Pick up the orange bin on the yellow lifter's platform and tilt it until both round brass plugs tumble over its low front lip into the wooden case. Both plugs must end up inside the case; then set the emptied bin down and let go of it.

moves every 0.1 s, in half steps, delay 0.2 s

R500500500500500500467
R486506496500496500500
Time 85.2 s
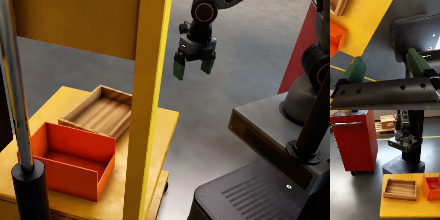C534 R535615465500600499584500554094e603516458

R464518488501488502500
R439532480501480502500
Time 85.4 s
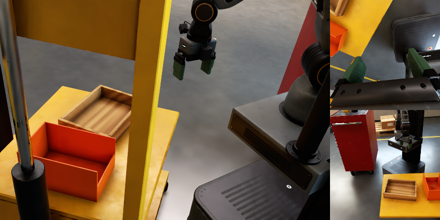C534 R534615465500600499583500555094e602516458

R420540473503476503500
R411546470503472505500
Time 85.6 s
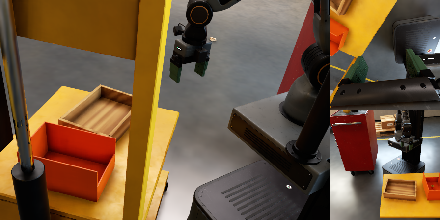C534 R528618463499600500579501561076e596518458

R409546469503470505500
R409548469503470505500
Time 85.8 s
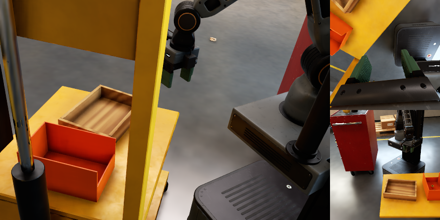C534 R519623460498600501573501568061e587522457

R409548468502472507500
R409550468504472507500
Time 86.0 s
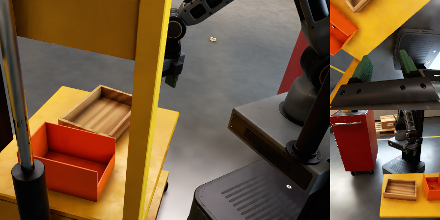C534 R509628457497600502565501576061e579528456

R411548468504470507500
R411550468504470507500
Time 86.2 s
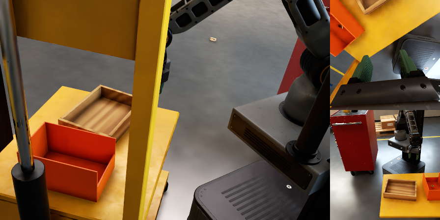C534 R499633453494600503557501582061e571535454

R412550466504470507500
R412552466504470509500
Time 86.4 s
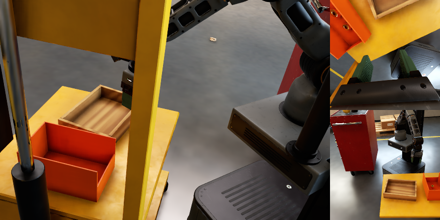C534 R490639450492600504547501588061e564542453

R412552466504470509500
R421546469504472509500
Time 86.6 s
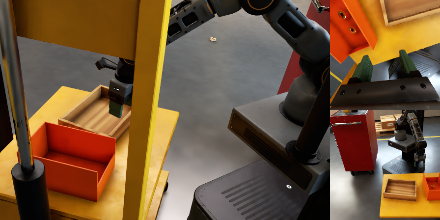C534 R481644446489599504538500593061e558551451

R438536475502478507500
R463522484500486506500
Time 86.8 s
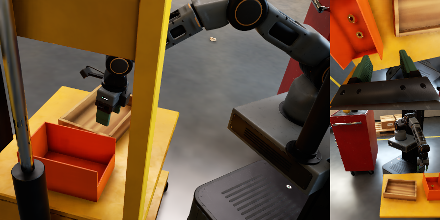C534 R472649443486599504528500596061e554560449

R483510493501494504500
R496500499
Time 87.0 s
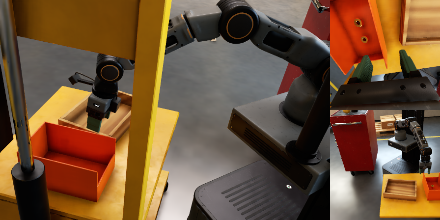C534 R468652441484599504522500597061e551566448

hold
hold
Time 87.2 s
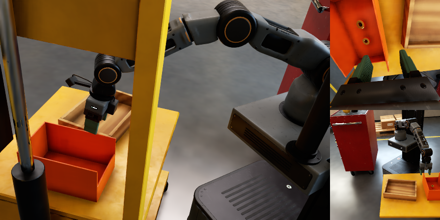C534 R467652441483598504522500598061e551567448

R498512501
R498532501500500500470
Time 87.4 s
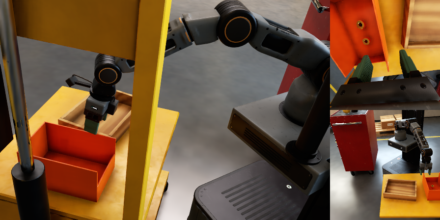C534 R467652441483598504522500598061e551566448

R495556503
R493572504
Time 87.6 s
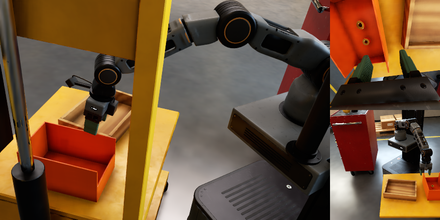C534 R467655441483598504522500598061e551569448

R491572504
R491556502500500500460
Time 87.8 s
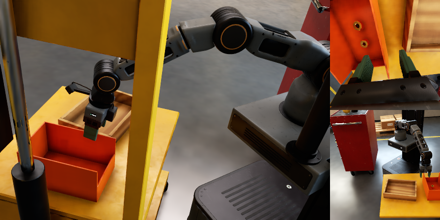C534 R466663441483599504522500598050e549575448

R494536500500500500460
R498522501
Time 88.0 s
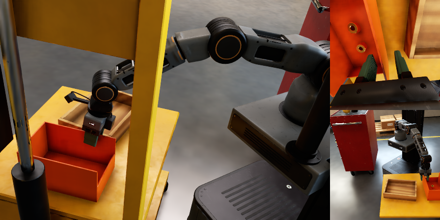C534 R465669441483599504522500598032e548581448

R498510501
hold
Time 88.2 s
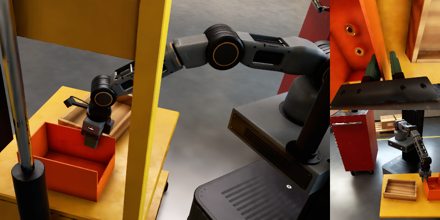C534 R465672441484599504522500598014e548584448

hold
hold
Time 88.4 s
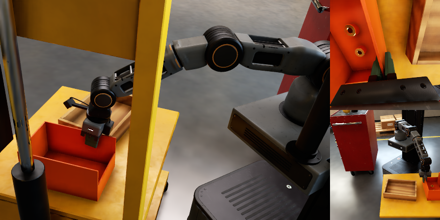C534 R465672441483599503521500598004e548584448

hold
R497490503501500502500
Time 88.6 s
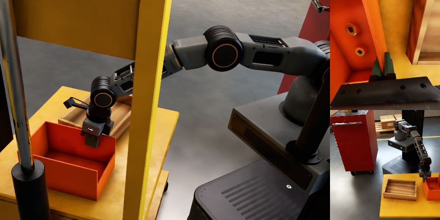C534 R465672441483599503521501598004e548584448

R494476509503500505500
R486450515504498509500
R480430520500494515500
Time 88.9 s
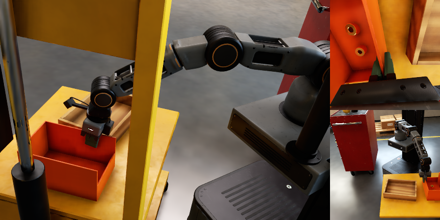C534 R465671442483598504521500598004e548583448

R477414531500492523500
R475410541501492527500
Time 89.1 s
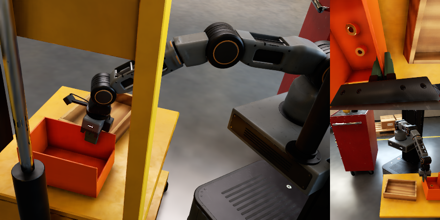C534 R463666444480598506520498598004e549577449

R475416549502492532500
R478434552502490532500
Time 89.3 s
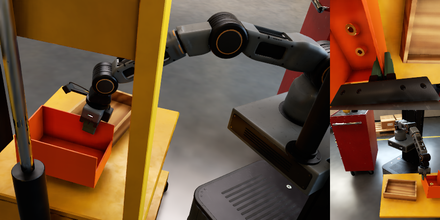C534 R460657448471596506517499599004e550569452

R481452549503492528500
R486468538503494521500
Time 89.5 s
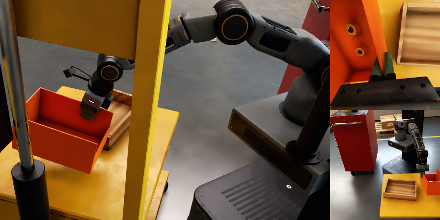C534 R458649453460592506514500599004e553562454

R492484521501496513500
hold
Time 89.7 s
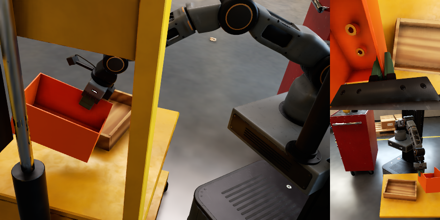C534 R456645458452588506511499599004e554559456

hold
R501498498497500503500
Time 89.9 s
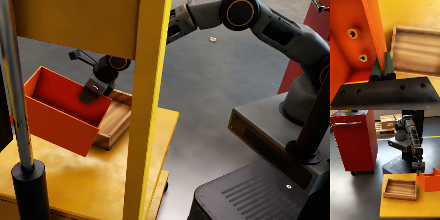C534 R455644460449586506510499600004e554559457

hold
hold
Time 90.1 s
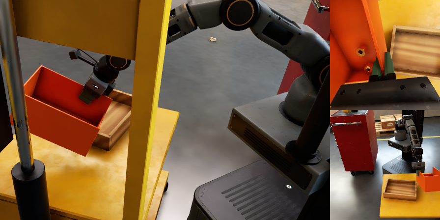C534 R455644460449586506510499600004e554559457

R496494515500498508500
R490492530501496519500
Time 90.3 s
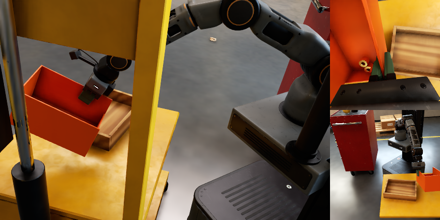C534 R455644460449586506510499600004e554559457

R485490548503496528500
R485490556504496532500
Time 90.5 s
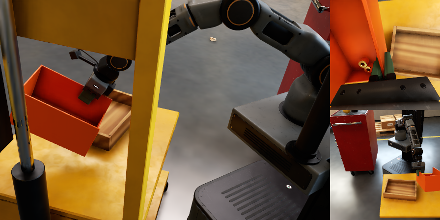C534 R455644462445583506509499600004e554558459

R485488562505496535500
R488486561507496535500
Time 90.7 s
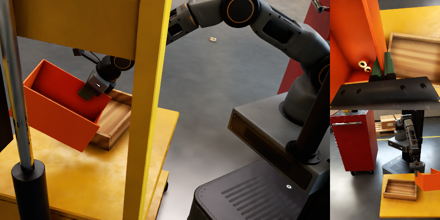C534 R453643467436577507508498600004e555557461

R492486560509498536500
R497486557509500536500
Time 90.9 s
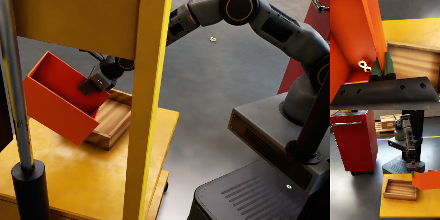C534 R451642475427568508507495600004e555557465

R502486563509502536500
R506484564512502534500
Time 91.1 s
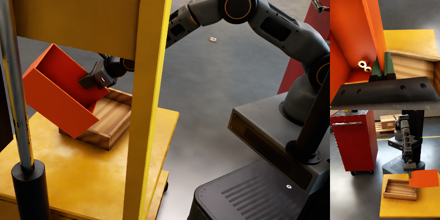C534 R450641481419558510507492599004e555558468

R507484560514504535500
R512484557514504535500
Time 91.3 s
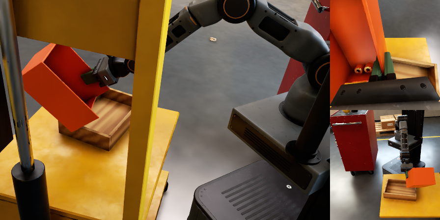C534 R451639488412546513509489599004e556559471

R516484550514504533500
R519484544516506533500
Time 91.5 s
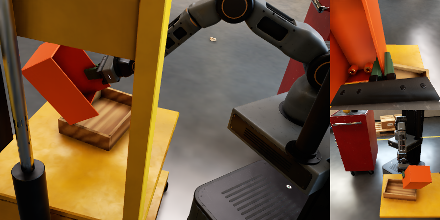C534 R451638494408534517512484598004e555561474

R519484536516506533500
R523486529516506533500
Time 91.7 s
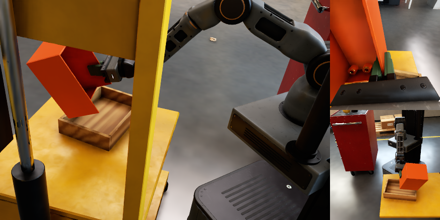C534 R453636500405523520516479597004e555563476

R523484521516506533500
R525484515516504533500
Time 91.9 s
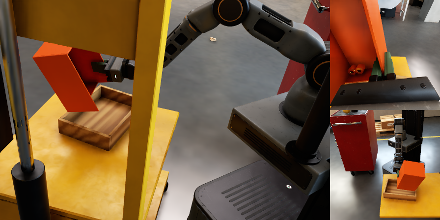C534 R456635503403510523520475595004e555565478

R527486509516504533500
R531486508518504534500
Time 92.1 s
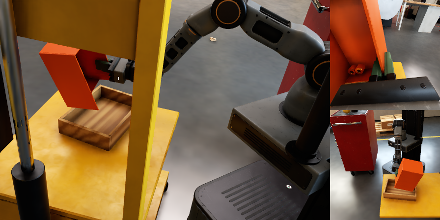C534 R458634505403497526526471592004e554568479

R532486511518506534500
R536486512518506534500
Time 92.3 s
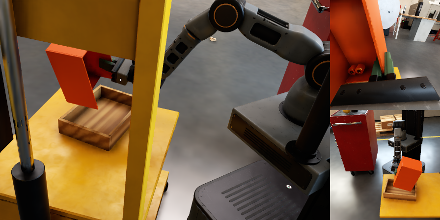C534 R461633506405484527531468590004e554571480

R542488513518504532500
R546490514518504532500
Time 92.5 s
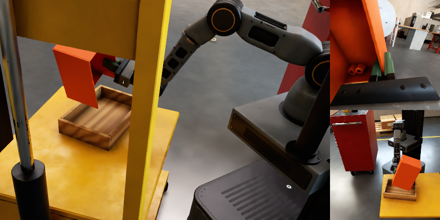C534 R465631508408471527536465586004e553575481

R546492514517504529500
R543496511514504526500
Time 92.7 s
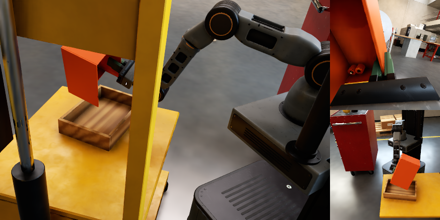C534 R469630509412459525541463583004e553578483

R539496510510502523500
R533496509509502519500
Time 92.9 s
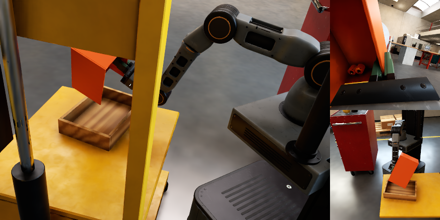C534 R474630510417450523546462580004e553582485

R528498505509502515500
R522500502506500510500
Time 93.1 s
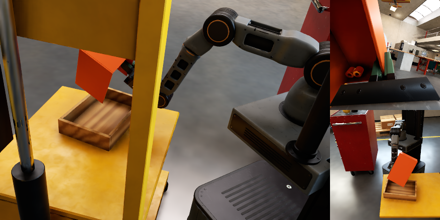C534 R478630511421442522549462578004e554584487

R512500501
hold
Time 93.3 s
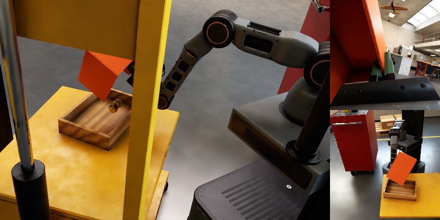C534 R481630512424438520552462577004e554585488

R500498500499500502500
hold
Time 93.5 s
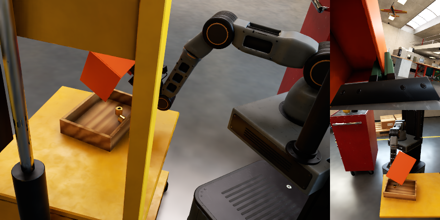C534 R482630512425437519552462577004e554585488

hold
hold
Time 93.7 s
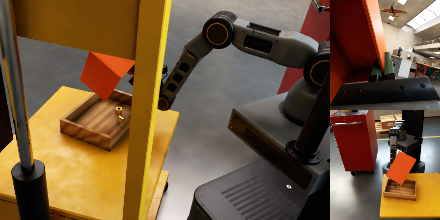C534 R482630512425437519552462577004e554586488

hold
hold
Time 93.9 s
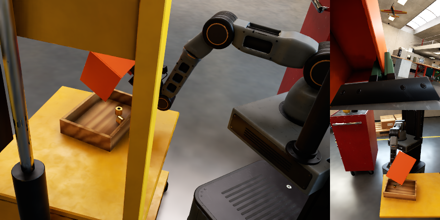C534 R482630512425437519552462577004e554586488

R483498495495498495500
R461498490491494487500
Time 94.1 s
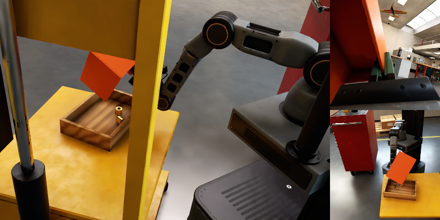C534 R482630512425437519552462577004e554586488

R443498483487492478500
R433502478482490473500
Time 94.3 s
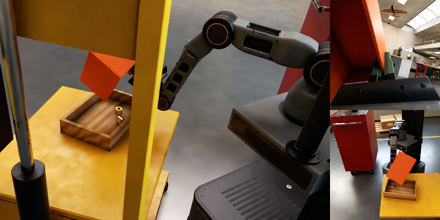C534 R479630511423440519550461578004e554584487

R431504473481488470500
R431506473479488470500
